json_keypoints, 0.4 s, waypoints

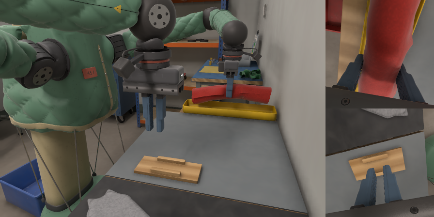R 619 -384 133, 0 0 -100, -99 -10 0, 13. L 692 92 83, 0 0 -100, 12 -99 0, 50. Base. Camera 824 -785 332, -40 85 -34, 91 42 -2
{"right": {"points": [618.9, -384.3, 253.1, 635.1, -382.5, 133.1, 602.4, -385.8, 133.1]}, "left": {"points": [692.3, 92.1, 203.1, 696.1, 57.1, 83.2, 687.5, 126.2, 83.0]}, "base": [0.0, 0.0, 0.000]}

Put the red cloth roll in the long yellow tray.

{"right": {"points": [618.3, -384.1, 253.5, 634.5, -382.3, 133.5, 601.8, -385.7, 133.6]}, "left": {"points": [692.7, 90.4, 191.7, 695.7, 60.2, 71.9, 688.4, 119.6, 71.6]}, "base": [0.0, 0.1, 0.000]}
